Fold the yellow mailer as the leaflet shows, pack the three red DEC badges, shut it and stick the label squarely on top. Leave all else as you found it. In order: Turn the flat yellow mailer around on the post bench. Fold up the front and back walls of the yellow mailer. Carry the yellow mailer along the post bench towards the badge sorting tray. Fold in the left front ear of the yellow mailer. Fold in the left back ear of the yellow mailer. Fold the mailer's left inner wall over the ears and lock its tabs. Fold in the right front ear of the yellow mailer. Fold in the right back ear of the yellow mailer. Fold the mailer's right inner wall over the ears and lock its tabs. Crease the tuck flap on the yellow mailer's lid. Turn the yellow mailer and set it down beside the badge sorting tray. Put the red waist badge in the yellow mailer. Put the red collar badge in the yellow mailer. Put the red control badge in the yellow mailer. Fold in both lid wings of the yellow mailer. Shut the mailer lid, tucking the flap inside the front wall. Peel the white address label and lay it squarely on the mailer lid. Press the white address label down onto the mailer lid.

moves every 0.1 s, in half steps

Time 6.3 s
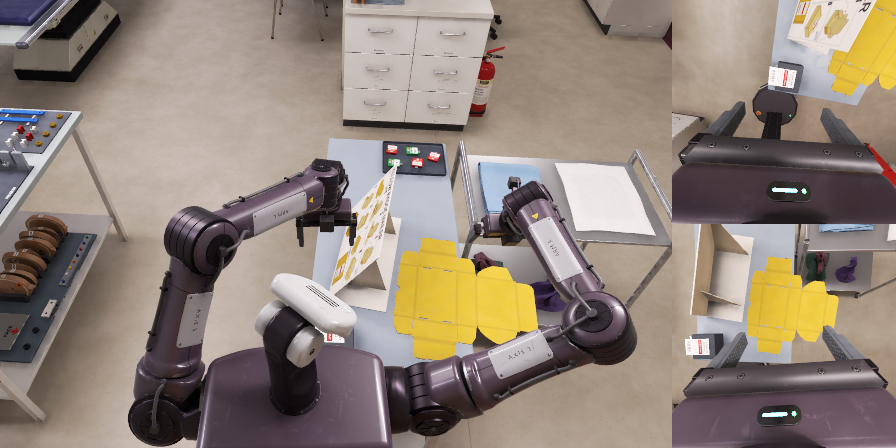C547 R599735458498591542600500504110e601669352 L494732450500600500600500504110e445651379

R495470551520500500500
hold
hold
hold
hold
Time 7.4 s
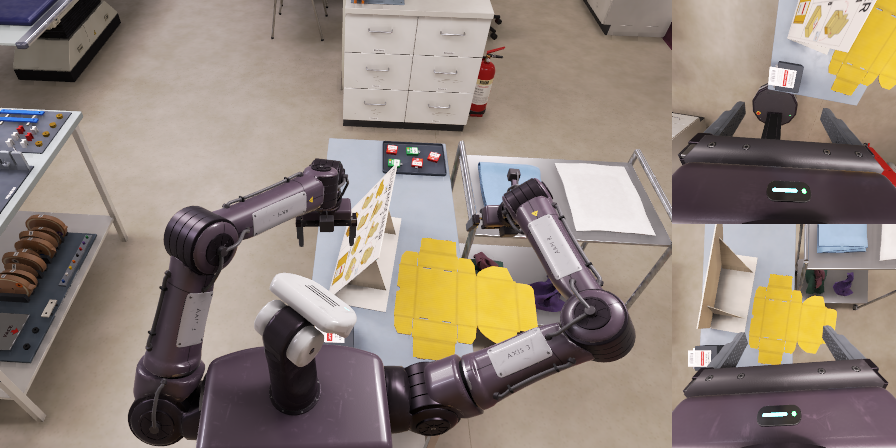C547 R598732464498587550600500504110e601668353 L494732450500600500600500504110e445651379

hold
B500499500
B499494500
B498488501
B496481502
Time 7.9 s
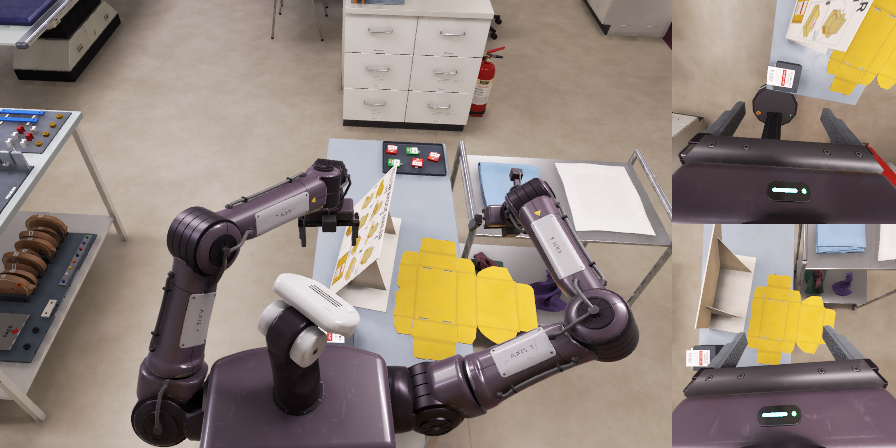C547 R601732464498587550600500504110e604669353 L497732449500600500600500504110e448651379

B495474502
B494468503
B493463503
B492459503
B491455504
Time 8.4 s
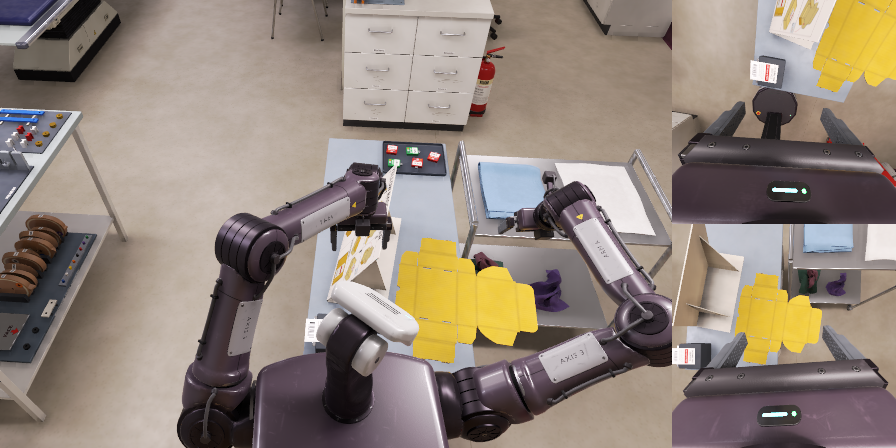C547 R618732463497587550600500505110e622669351 L514732447500600500600500505110e466651376

B491452504
B490450504
B490448504
B490447505
B490447505
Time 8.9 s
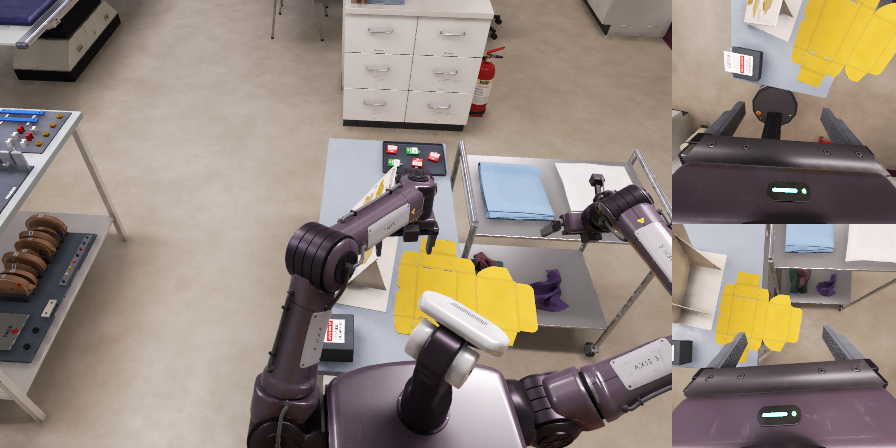C547 R647732460496587550600500507110e650669349 L543732442500600500600500507110e494651371

B490448504
B491450504
B491454504
B492457504
B493461503
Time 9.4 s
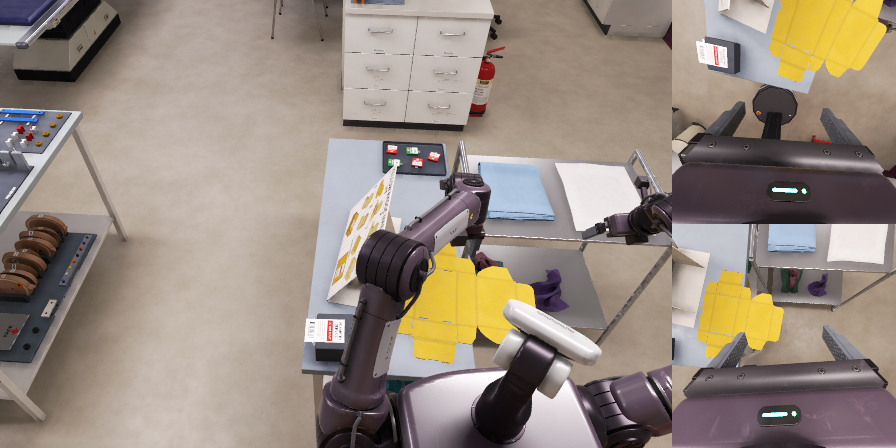C547 R671732459496587550600500509110e677668348 L568732440500600500600500509110e520650368

B493466503
B494472502
R496496496 B496478502
B497484501
B498491501
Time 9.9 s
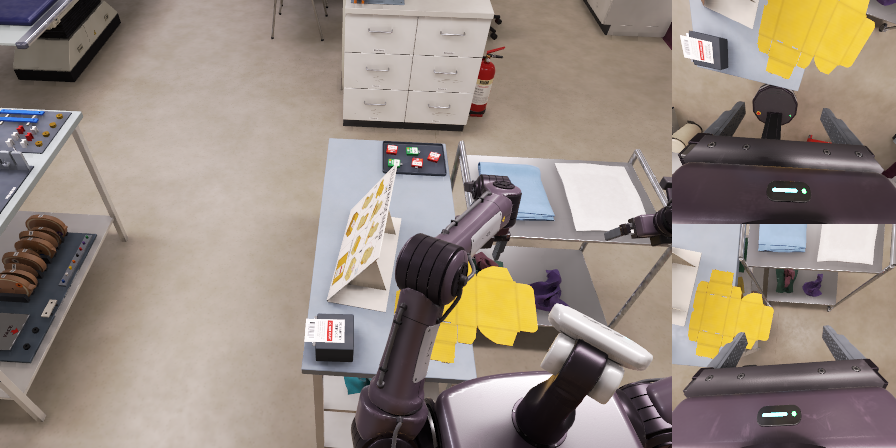C547 R683732459495587550600500509110e691668348 L580732438500600500600500509110e534650366

hold
hold
hold
hold
hold
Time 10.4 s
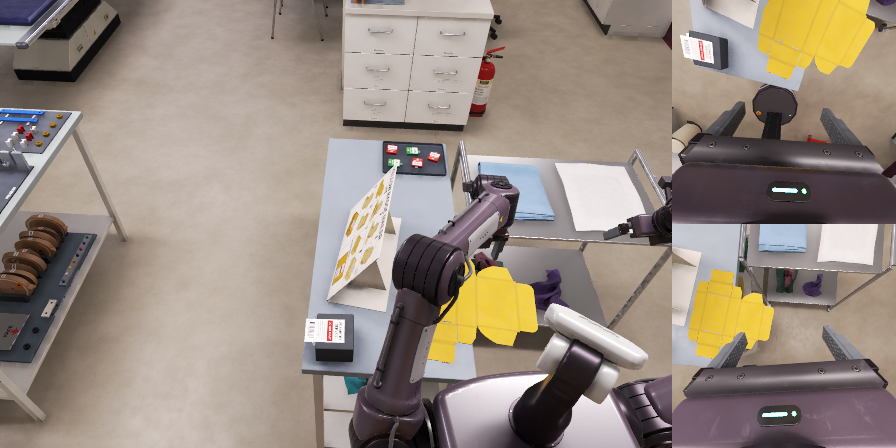C547 R683732459495587550600500510110e692668348 L580732438500600500600500509110e535650366

hold
R499504496 L499504496
R494516497e499518507 L494518497e503522506
R494532497e499534507 L494534497e504540504
R497544497e499542507 L496546499e504548507
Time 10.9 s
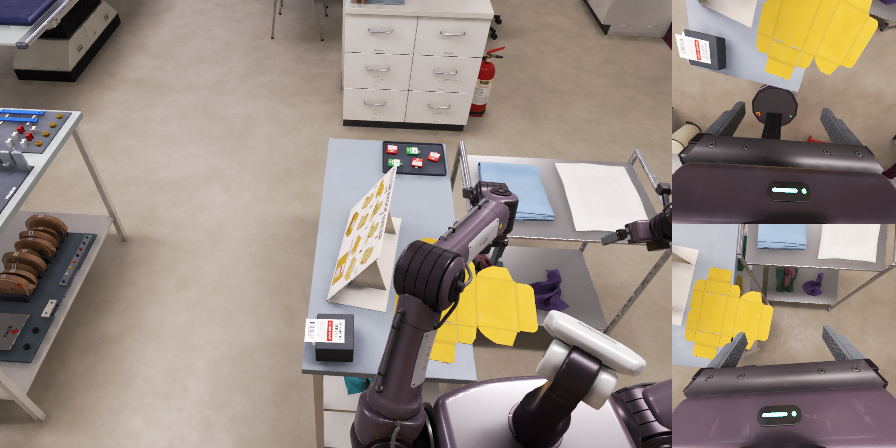C547 R683738459495587550600500510110e692673348 L580738438500600500600500509110e535654366

R500546497e500542506 L497546497e504546507
R500542497e500540506 L499540496e506544506
R499532496e497538506 L499532496e506542503
R497532494e497538506 L499534496e506544503
R496532496e497538506 L497536497e504546504
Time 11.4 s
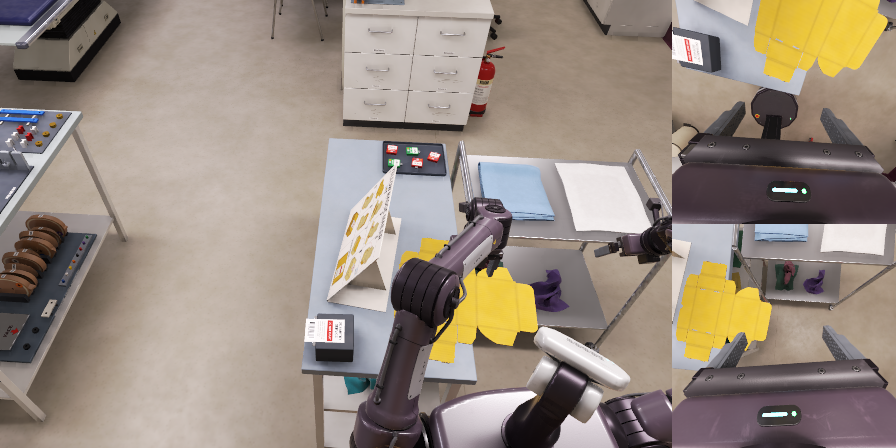C547 R683749458495587550600500510110e692684348 L580749438500600500600500509110e535666366

R497526497e494534506 L497526497e506544503
L497510497e507526501
hold
hold
hold
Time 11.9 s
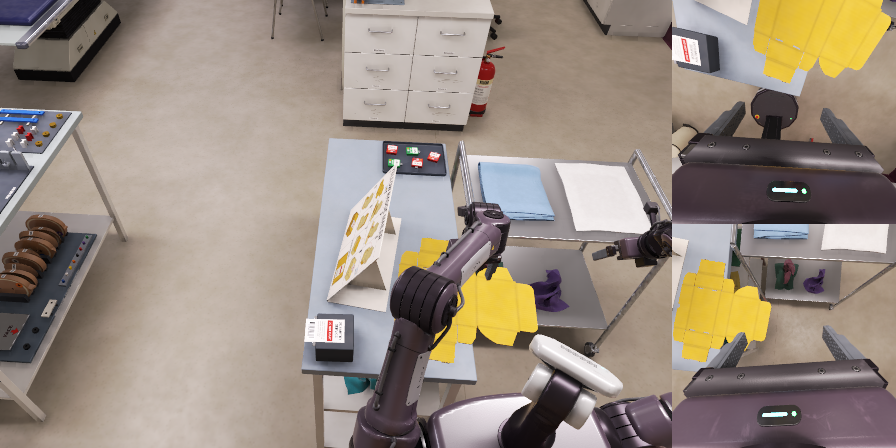C547 R683751459495587550600500509110e692688347 L580751438500600500600500509110e535670365

hold
R503532503507490493460 L484520479491488494460
R507566507514480489460 L473542459483476489460
R504580510515478487460 L471548455480472489460
R500578511515478484500 L476546459479472490500
